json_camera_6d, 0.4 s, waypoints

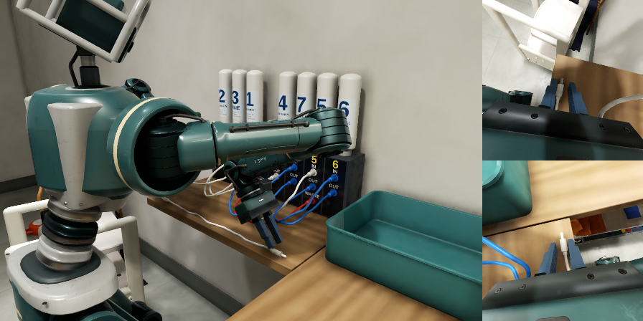R 84 205 882, 44 88 -16, -69 22 -69, 22. L -261 99 1196, -43 65 63, 69 -21 69, 22. Base. Camera 1273, -1 -96 -29
{"right": {"position": [0.084, 0.205, 0.882], "rotation": [0.574, -0.419, -0.703, -0.687, 0.219, -0.692], "gripper": 0.022}, "left": {"position": [-0.261, 0.099, 1.196], "rotation": [-0.583, -0.733, 0.351, 0.687, -0.214, 0.695], "gripper": 0.022}, "base": [0.000, 0.000, 0.000]}

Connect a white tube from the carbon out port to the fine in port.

{"right": {"position": [0.086, 0.227, 0.887], "rotation": [0.570, -0.418, -0.708, -0.694, 0.218, -0.687], "gripper": 0.022}, "left": {"position": [-0.253, 0.131, 1.199], "rotation": [-0.583, -0.733, 0.351, 0.687, -0.214, 0.695], "gripper": 0.022}, "base": [0.000, 0.000, 0.000]}
